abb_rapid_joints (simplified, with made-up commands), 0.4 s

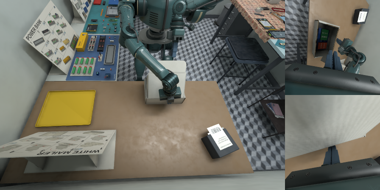R joints 90 0 -109 46 -68 69 41, 582 19 65, -1 20 -98, -1 98 20, 1. L joints 136 17 -112 124 -90 68 14, 400 27 260, 56 -1 -83, 83 0 56, 3. Torso joints 362. Base. Camera 928 -180 726, -51 5 -86, 4 100 4
T_ROB_R: MoveAbsJ [90.3,0.4,-108.6,46.1,-67.5,69.5,40.8], v10, fine, tool0;
T_ROB_R: g_MoveTo 0.6;
T_ROB_L: MoveAbsJ [136.3,17.5,-111.6,123.9,-90.2,68.3,14.4], v10, fine, tool0;
T_ROB_L: g_MoveTo 3.3;
Set_torso [361.9];
Set_base [0.0,0.0,0.0];

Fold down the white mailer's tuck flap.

T_ROB_R: MoveAbsJ [90.9,1.9,-108.9,49.8,-67.9,68.5,42.8], v40, fine, tool0;
T_ROB_R: g_MoveTo 0.0;
T_ROB_L: MoveAbsJ [134.5,16.2,-114.4,124.2,-96.3,67.0,17.9], v50, fine, tool0;
T_ROB_L: g_MoveTo 0.0;
Set_base [0.1,0.0,0.0];
